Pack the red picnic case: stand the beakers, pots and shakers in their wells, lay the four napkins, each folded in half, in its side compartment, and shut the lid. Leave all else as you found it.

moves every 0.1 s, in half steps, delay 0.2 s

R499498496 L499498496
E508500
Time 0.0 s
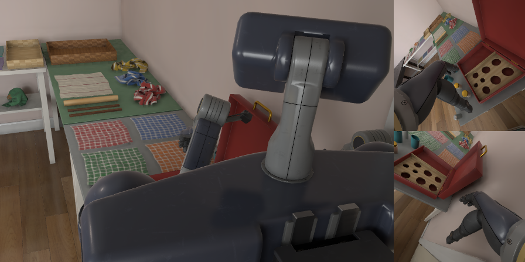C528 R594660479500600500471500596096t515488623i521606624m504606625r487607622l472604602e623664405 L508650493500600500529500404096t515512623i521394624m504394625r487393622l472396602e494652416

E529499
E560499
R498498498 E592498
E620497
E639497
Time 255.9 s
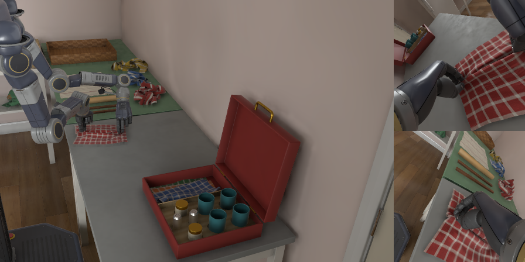C528 R372730675500600499483501599000t517548620i523554624m505552623r490543556l478542551e369678574 L417730681500600501483499599000t518455622i523442626m505448623r490457556l478458551e348669677

R498474499 L498474499498500499500
R496482498 L498480499
R497492497i497486495 L501490498
Ri497486494
Rt500515493
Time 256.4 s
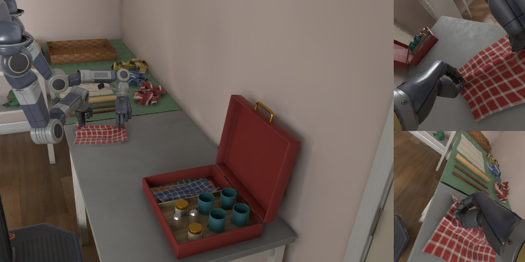C528 R372724675500600500483500599000t518550620i523555625m506549622r490543556l478542551e369678574 L417724681500600500483500599000t518455622i523442626m506447623r490457556l478458551e347669677

Rm499494497
hold
R496498498t501515492i497485494m499493497 L498496499
R499492497500498500500 L500492500500498500500
R500486496500496500500 L500486500500496500500
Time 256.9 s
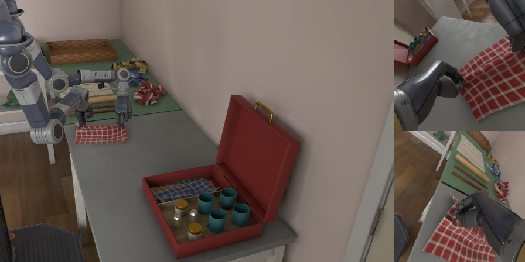C528 R372723675500600500483500599000t517551620i524555625m505549622r490543556l478542551e369678573 L417723681500600500483500599000t518455622i523441626m506447623r490457556l478458551e348669677

R501482494500496500500 L499482502500496500500
R501480494500496500500 L498480504500494500500
R503478493500494500500t503513493 L498478504500494500500
R506476492500494500500 L498476504500494500500
R506474492500494500500 L498474504500494500500
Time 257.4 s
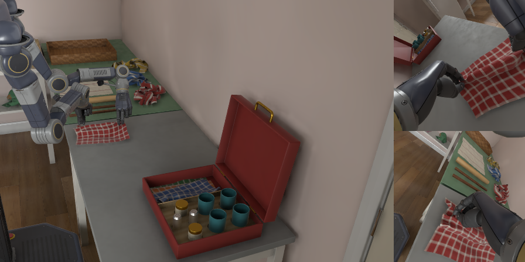C528 R372719674500600500479500598000t515553619i525553625m505544620r490543556l478542551e370678573 L417719682500600500479500598000t518455622i523442626m506448623r490457556l478458551e347669677

R503474493500492500500 L498474504500492500500
R503474493500492500500 L498474504502492501500
R503476493500494500500 L498474504502494501500
R503476493500494500500t502508497i497489496m501501501r500501498l500501499 L498474504500494500500
R503474493500494500500t500499500i498494498m501505503l500501498 L498474504500494500500
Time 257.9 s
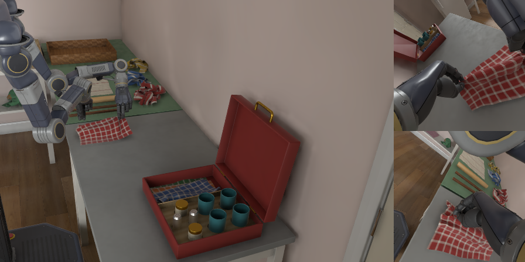C528 R374712673500600500473500596000t516553619i525554625m505544620r490543556l478542551e371678574 L417712684500600501472500596000t518454622i523441626m506448623r490457556l478458551e346670677

R502474490500494500500t499491503i499498500m501508504r500501498 L499476502500494500500
R501474492500494500500r500500501l500500501 L499474502500494500500
R503476493500492500500t498492502m500507504r500499503l501499503 L498474504500492500500
R503476493500492500500r500498504l501498504 L498474504500492500500
R503476493500494500500r500498504 L498474504500494500500
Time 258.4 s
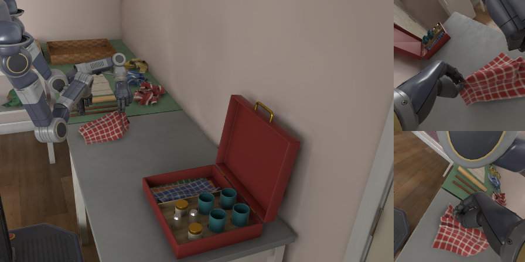C528 R375705671500600500466500594000t517549620i525555626m505546621r490543556l478542551e373677575 L417705686500600500466500594000t518454622i523441626m506448623r490457556l478458551e347670678

R503476493500494500500m500506503l501499502 L498476504500494500500
R501478492500494500500 L498478504500494500500
R501482494500496500500i500498500r500500501l500500501 L499484502500496500500
R500490496l500500501 L498492499
hold
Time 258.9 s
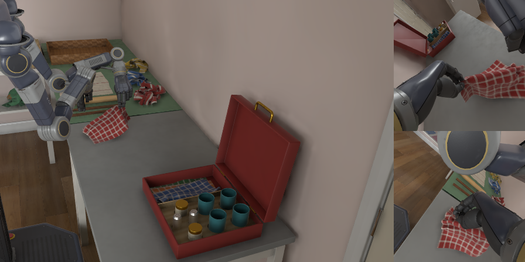C528 R376699669500600500461500592000t517548620i525554626m505547622r490541560l479540554e375676576 L417699687500600500461500592000t518454622i523441626m506448623r490457556l478458551e347669678

Ri499498499 L499498497
Rt499495501
Rm499505503
hold
hold
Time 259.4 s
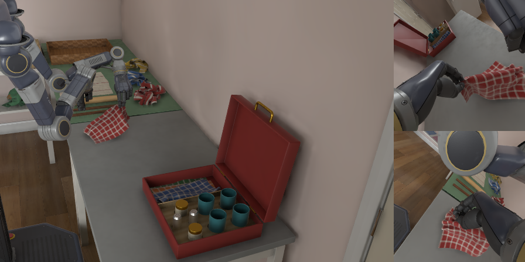C528 R376699669500600500461500592000t517547620i525554626m505548623r490541560l478540555e375676576 L417698687500600500461500592000t518454622i523441626m506448623r490457556l478458551e347669678

Rm500501500
R499502497m501501500 L499500497
R500508500t500494501i501504500m501505500r500500502l500500501 L501506498
R502514501t500488502i501511501m501510500l500500502 L504514500
R504520502t500486502i500512500m501512500 L506520502
R503522503i499509500r500500502l500500502 L506522502
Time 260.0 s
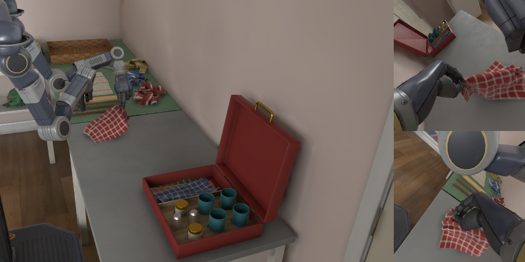C528 R376699669500600500461500592000t515542621i525553626m505554625r490541561l478540555e375676576 L418699687500600500461500592000t518454622i523441626m506448623r490457556l478458551e347669678

R503524503 L506522502
R503524503r500500502l500500502 L506520501
R504524502t500500501i499500499 L508520501
R504522502r500499501 L508522501
R504524502r500499501l501499501 L506522501
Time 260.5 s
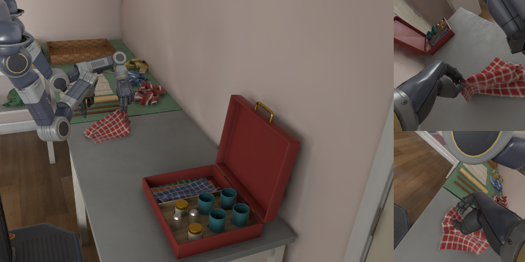C528 R377706670500600500461500592023t515528623i524566626m506566625r490541564l478540558e375676576 L420706688500600500461500592000t518454622i523441626m506448623r490457556l478458551e348669678

R503524503r500499501 L506520501
R503522503 L506520502
R503518503 L504516502
L502508501
R499502497
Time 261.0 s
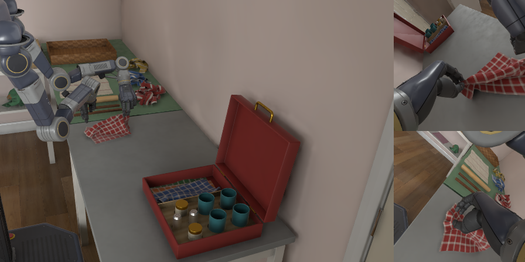C528 R379713672500600500461500592022t515529624i523565625m506566625r490540566l479539559e374676576 L422712689500600500461500592000t518454622i523441626m506448623r490457556l478458551e349668679

hold
hold
hold
R504506502
R508516501
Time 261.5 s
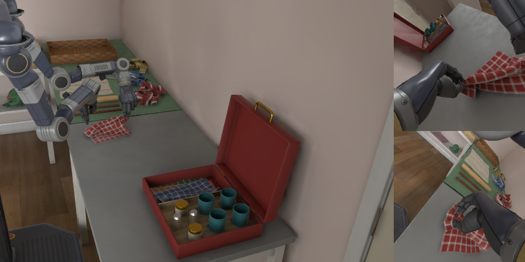C528 R379714672500600500461500592022t515529624i523565625m506566625r490540566l479539560e374676575 L422713689500600500461500592000t518454622i523441626m506448623r490457556l478458551e349668679

R508520501
R510520502
R510520502
R508522501
R508522501
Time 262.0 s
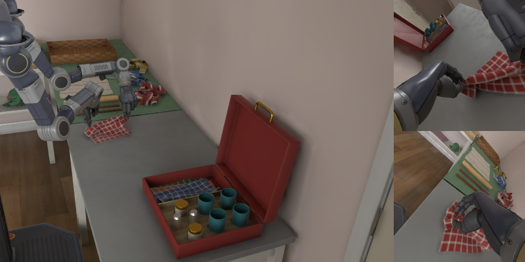C528 R381719673500600500461500592022t515529624i523565625m506566625r490540566l479539559e375676576 L422713689500600500461500592000t518454622i523441626m506448623r490457556l478458551e349668679

R506522501
R506522502
R504524502
R504522500
R503520499
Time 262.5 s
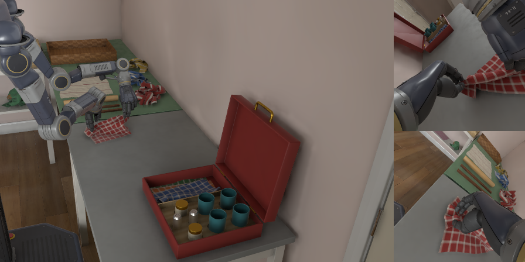C528 R384726674500600500461500592022t515529624i523565625m506566625r490540566l479539559e375676577 L422713689500600500461500592000t518454622i523441626m506448623r490457556l478458551e349668679

R503516499
R503512499
hold
hold
hold
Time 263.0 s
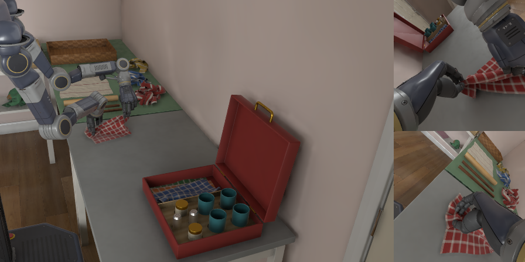C528 R385731674500600500461500592022t515529624i523565625m506566625r490540566l479539559e376676578 L422713689500600500461500592000t518454622i523441626m506448623r490457556l478458551e349668679

hold
R499504497
R500506496
R498508495
R498510495
hold
R499504497m501503502
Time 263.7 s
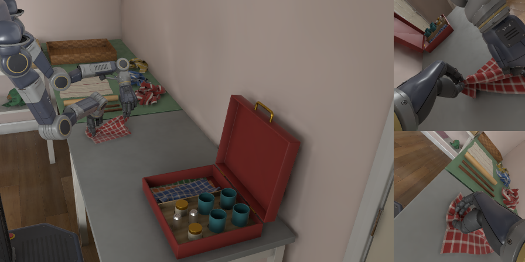C528 R385731674500600500461500592021t515529624i523565625m506564624r490540566l479539559e376676577 L422713689500600500461500592000t518454622i523441626m506448623r490457556l478458551e349668679

hold
hold
Rt500504500i500497501m500495500
Rt500505500m500494500
Rt500505500i500495500m500494500
Rt500505500i500493500m500494500
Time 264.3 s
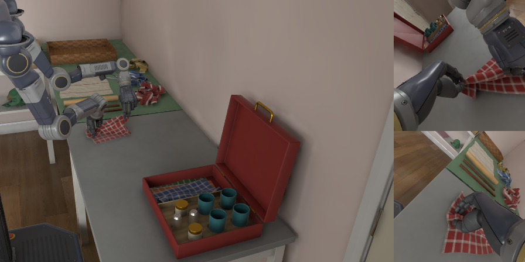C528 R385733674500600500461500592019t515530625i523564626m507563626r490540566l479539559e375676577 L422713689500600500461500592000t518454622i523441626m506448623r490457556l478458551e349668679

Rt500505500i500494500m500494500
Rt499505500i500494500m500494500
Rt499505499i500493499m500493499
Rt500505499i500493499m499493499
Rt500505500i500494499m499493499
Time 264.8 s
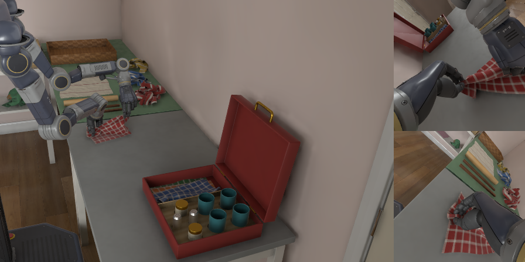C528 R385733674500600500461500592001t515537625i524554626m507553626r490540566l479539559e375676577 L422713689500600500461500592000t518454622i523441626m506448623r490457556l478458551e349668679

Ri500494499
Rt501507498i499497499m500495498
Rt502519493i497491497m499489494r500500498l500500498
Rt503530487i495486494m498484491r500500497
Rt504533485i495485494m497483490l501500497
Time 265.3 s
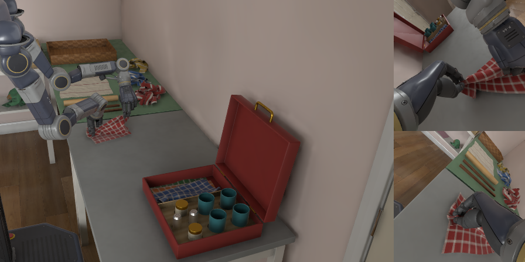C528 R385732674500600500461500592000t514537626i524549625m507551627r490540566l479539559e375676577 L422713689500600500461500592000t518454622i523441626m506448623r490457556l478458551e349668679

Rr500500497
Rr500500497l501501498
Ri494489495r500500497l500500498
Rr500500497l500500498
Rt504533485i494490495l500500498
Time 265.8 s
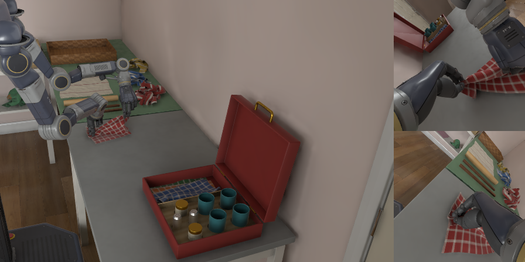C528 R385733674500600500461500592000t515537625i526546624m508550627r490540561l479540555e375676577 L422713689500600500461500592000t518454622i523441626m506448623r490457556l478458551e349668679

Rr500501497l500501498
Rl500501498
hold
Rr499501499l500501499
Rl500501499 L499498497
R499494497r499501499 L499496497
R497490497r500502499 L499494497
R497486497 L499492497
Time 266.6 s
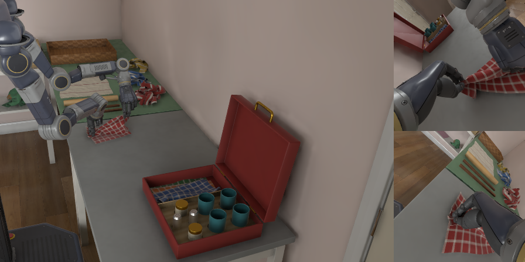C528 R385732674500600500461500592000t515537625i525546624m508550627r490542556l478541551e375676577 L423713689500600500461500592000t518454622i523441626m506448623r490457556l478458551e349668679

R495482496 L499492497
R495476496 L498490499
R495472496 L498490499
R495470496 L499490497
R493468495 L499488497
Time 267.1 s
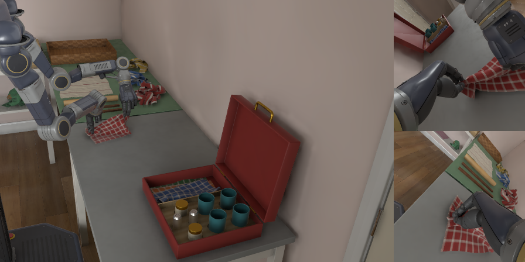C528 R384728673500600500461500592000t515537625i525546624m508550627r490543556l478542551e375676576 L422711689500600500461500592000t518454622i523441626m506448623r490457556l478458551e349667679

R493468497 L499486497
R493470495 L498484499
R495468496 L498484499
R497468497 L499484497
R497468497 L499482497
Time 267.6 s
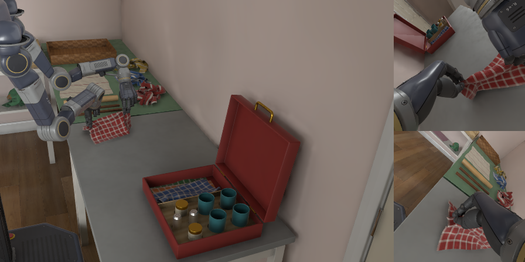C528 R383718672500600500461500592000t515537625i525546624m508550627r490543556l478542551e375676576 L423707689500600500461500592000t518454622i523441626m506448623r490457556l478458551e350667680

R497468497 L499482497
R496468498 L498484499
R496468498 L498484499
R497468497 L499482497
R497468497 L497484497
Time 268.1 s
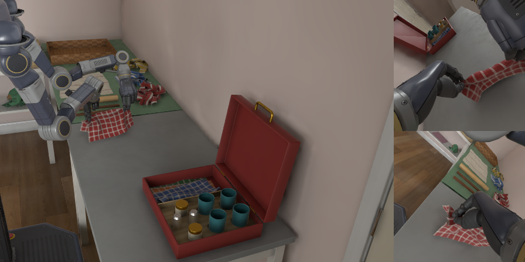C528 R382710672500600500461500592000t515537625i525546624m508550627r490543556l478542551e376676576 L423703689500600500461500592000t518454622i523441626m506448623r490457556l478458551e350667680

R497468497 L497486497
R497468497 L499486497
R497470497 L499486497
R496472498 L498488499
R496482498
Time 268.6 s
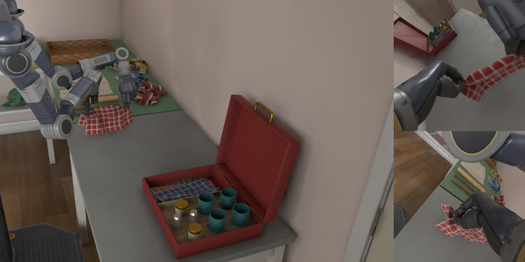C528 R382701671500600500461500592000t515537625i525546624m508550627r490543556l478542551e378675578 L422699689500600500461500592000t518454622i523441626m506448623r490457556l478458551e351666680

hold
L499498497
R499500497
hold
hold
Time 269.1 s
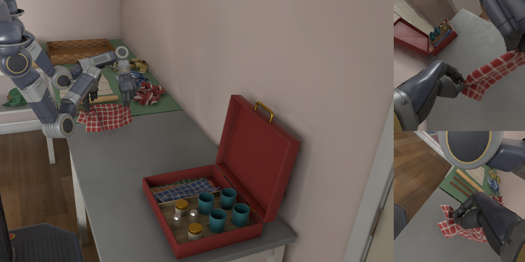C528 R381699672500600500461500592000t515537625i525546624m508550627r490543556l478542551e378674579 L422698689500600500461500592000t518454622i523441626m506448623r490457556l478458551e351666680

hold
hold
hold
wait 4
B502496500
B507488500
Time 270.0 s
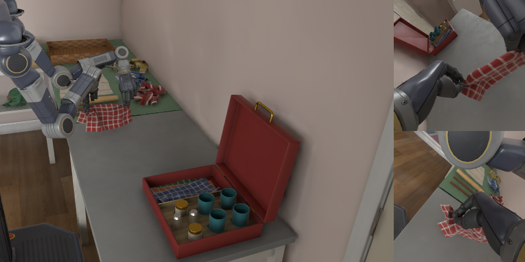C528 R381699671500600500461500592000t515537625i525546624m508550627r490543556l478542551e378674579 L422698689500600500461500592000t518454622i523441626m506448623r490457556l478458551e351666680

B512479500
B516470500
B520463500
B523457500
B526452500
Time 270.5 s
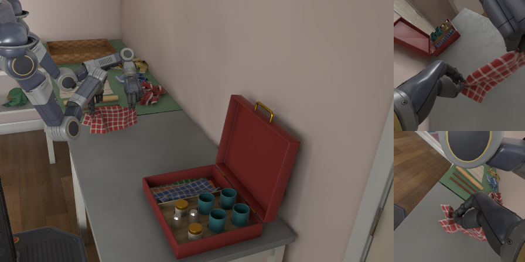C528 R391699664500600500461500592000t515537625i525546624m508550627r490543556l478542551e386675572 L432699682500600500461500592000t518454622i523441626m506448623r490457556l478458551e359666674

B529448500
B531445500
B531442500
B531441501
B531442501
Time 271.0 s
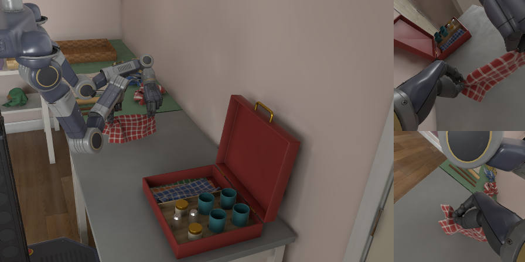C528 R417699644500600500461500592000t515537625i525546624m508550627r490543556l478542551e410674553 L458699662500600500461500592000t518454622i523441626m506448623r490457556l478458551e383666655

B531444500
B529447500
B526452500
B523457500
B520463500
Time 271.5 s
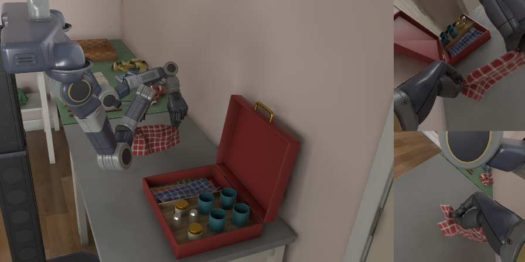C528 R447699620500600500461500592000t515537625i525546624m508550627r490543556l478542551e443674527 L488699637500600500460500592000t518454622i523441626m506448623r490457556l478458551e416666629

B517471500
B512479500
B507487500
B503494500
hold
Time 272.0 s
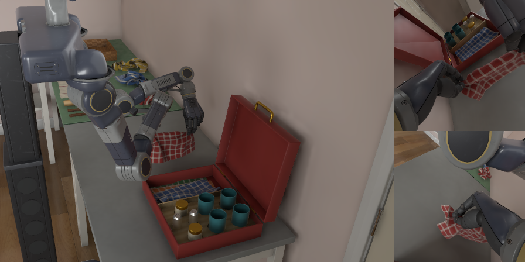C528 R460699609500600500461500592000t515537625i525546624m508550627r490543556l478542551e456675517 L501699627500600500460500592000t518454622i523441626m506448623r490457556l478458551e428666619

hold
hold
hold
hold
hold
